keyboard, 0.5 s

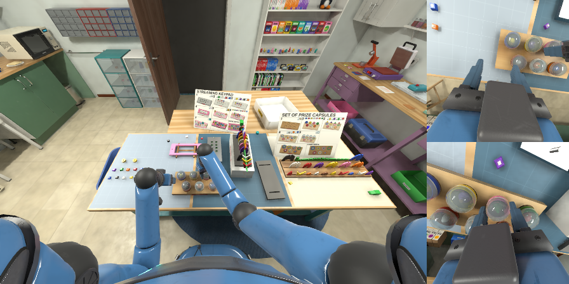R -41 756 412, 0 100 0, 87 0 50, 50. L -233 663 324, 0 91 40, 100 0 0, 63. Base. Head 0 49. Camera 1630, 0 75 66, 100 0 0

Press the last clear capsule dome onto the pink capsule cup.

R> f11 x7
